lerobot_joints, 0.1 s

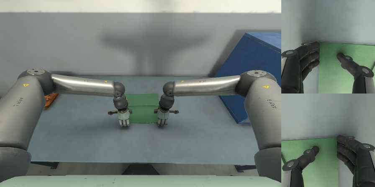R joints 88 31 -113 106 -67 -11 -17, 472 -143 22, 4 0 -100, -100 -1 -4, 38, tips 0 -29 145, 23 27 147, 0 27 147, -23 27 147. L joints 87 26 -112 105 -67 -10 -11, 466 106 22, 3 -2 -100, 100 3 3, 38, tips 0 29 145, 23 -27 147, 0 -27 147, -23 -27 147. Torso joints 755. Base. Head 0 48. Camera 134 0 680, 67 0 -75, 0 -100 0
{"right_j1.pos": 87.5, "right_j2.pos": 31.2, "right_j3.pos": -112.7, "right_j4.pos": 105.9, "right_j5.pos": -66.7, "right_j6.pos": -10.8, "right_j7.pos": -17.3, "right_grip.pos": 30, "right_thumb_x.pos": 0.0, "right_thumb_y.pos": -29.0, "right_thumb_z.pos": 145.0, "right_index_x.pos": 23.0, "right_index_y.pos": 27.0, "right_index_z.pos": 146.8, "right_middle_x.pos": 0.0, "right_middle_y.pos": 27.1, "right_middle_z.pos": 146.9, "right_ring_x.pos": -23.0, "right_ring_y.pos": 27.0, "right_ring_z.pos": 147.0, "left_j1.pos": 87.2, "left_j2.pos": 26.4, "left_j3.pos": -112.1, "left_j4.pos": 104.9, "left_j5.pos": -66.6, "left_j6.pos": -10.1, "left_j7.pos": -11.3, "left_grip.pos": 30, "left_thumb_x.pos": 0.0, "left_thumb_y.pos": 28.6, "left_thumb_z.pos": 144.8, "left_index_x.pos": 23.0, "left_index_y.pos": -26.9, "left_index_z.pos": 146.8, "left_middle_x.pos": 0.0, "left_middle_y.pos": -27.3, "left_middle_z.pos": 146.7, "left_ring_x.pos": -23.0, "left_ring_y.pos": -26.7, "left_ring_z.pos": 146.8, "t1.pos": 755.2, "forward.pos": 0.0, "left.pos": 0.0, "turn_left.pos": 0.0, "pan.pos": 0.0, "tilt.pos": 48.0}

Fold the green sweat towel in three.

{"right_j1.pos": 87.2, "right_j2.pos": 31.1, "right_j3.pos": -112.8, "right_j4.pos": 105.6, "right_j5.pos": -66.5, "right_j6.pos": -11.0, "right_j7.pos": -17.5, "right_grip.pos": 30, "right_thumb_x.pos": 0.0, "right_thumb_y.pos": -29.1, "right_thumb_z.pos": 144.9, "right_index_x.pos": 23.0, "right_index_y.pos": 26.6, "right_index_z.pos": 146.8, "right_middle_x.pos": 0.0, "right_middle_y.pos": 27.2, "right_middle_z.pos": 146.9, "right_ring_x.pos": -23.0, "right_ring_y.pos": 27.1, "right_ring_z.pos": 146.9, "left_j1.pos": 86.9, "left_j2.pos": 26.3, "left_j3.pos": -112.2, "left_j4.pos": 104.6, "left_j5.pos": -66.4, "left_j6.pos": -10.3, "left_j7.pos": -11.5, "left_grip.pos": 30, "left_thumb_x.pos": 0.0, "left_thumb_y.pos": 28.7, "left_thumb_z.pos": 144.8, "left_index_x.pos": 23.0, "left_index_y.pos": -27.0, "left_index_z.pos": 146.7, "left_middle_x.pos": 0.0, "left_middle_y.pos": -27.4, "left_middle_z.pos": 146.7, "left_ring_x.pos": -23.0, "left_ring_y.pos": -27.1, "left_ring_z.pos": 146.7, "t1.pos": 755.2, "forward.pos": 0.0, "left.pos": 0.0, "turn_left.pos": 0.0, "pan.pos": -0.1, "tilt.pos": 47.9}
